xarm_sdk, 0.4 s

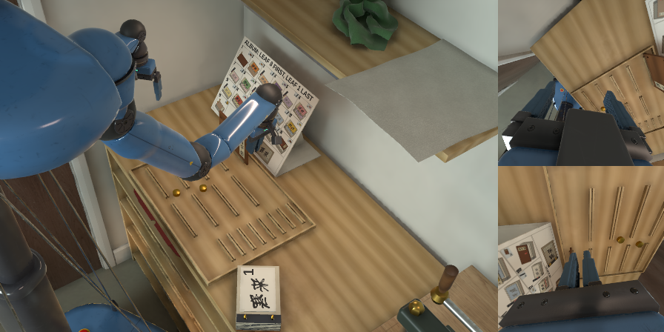R 601 -269 956, 1 21 -98, -92 38 7, 12. L 596 125 1025, 0 0 -100, 26 -96 0, 94. Base. Camera -505 -810 2136, 62 31 -72, 46 -89 1
right.set_servo_cartesian([601.2, -269.0, 955.7, 176.0, 11.6, -112.9])
right.set_gripper_position(112)
left.set_servo_cartesian([596.3, 125.1, 1025.4, 179.9, -0.1, 15.3])
left.set_gripper_position(850)
base.move(0.0, 0.0, 0.0)

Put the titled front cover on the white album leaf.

right.set_servo_cartesian([656.1, -221.2, 950.0, 179.6, 19.8, -119.5])
left.set_servo_cartesian([596.2, 125.0, 1025.5, 179.9, -0.1, 15.3])
